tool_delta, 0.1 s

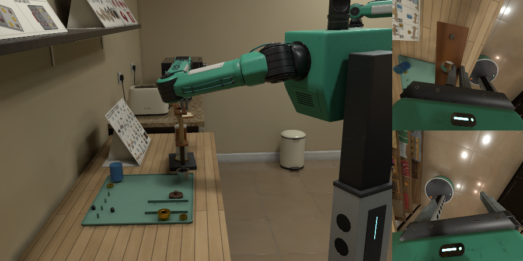R 754 206 1880, 0 100 0, 90 0 44, 110. L -68 418 1799, 0 100 -1, 100 0 10, 9. Camera 1555, -1 29 96, 100 3 0

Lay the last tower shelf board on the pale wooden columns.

R500500500500500500500 L499500506500500500491
